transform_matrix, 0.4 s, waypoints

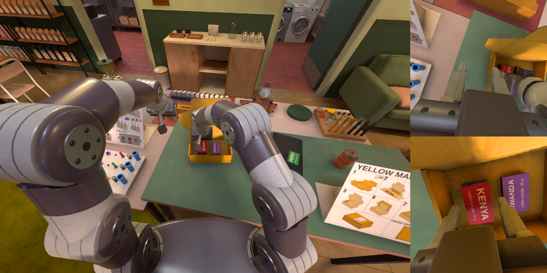R 510 15 69, 21 0 -98, 0 -100 0, 65. L 506 150 256, 53 -3 -85, -3 -100 1, 40. Base. Head 0 49. Camera 21 1 679, 66 0 -75, 0 -100 0
right matrix: 0.978 -0.002 0.209 0.510 -0.001 -1.000 -0.005 0.015 0.209 0.005 -0.978 0.069; gripper: 0.065
left matrix: 0.847 -0.030 0.531 0.506 -0.019 -0.999 -0.027 0.150 0.532 0.013 -0.847 0.256; gripper: 0.040
base: 0.000 0.000 0.000
head: 0.000 0.849

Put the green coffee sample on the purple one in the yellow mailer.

right matrix: 0.974 -0.039 0.222 0.505 -0.040 -0.999 0.001 -0.061 0.222 -0.010 -0.975 0.111
left matrix: 0.846 -0.031 0.532 0.506 -0.020 -0.999 -0.026 0.150 0.532 0.011 -0.847 0.256
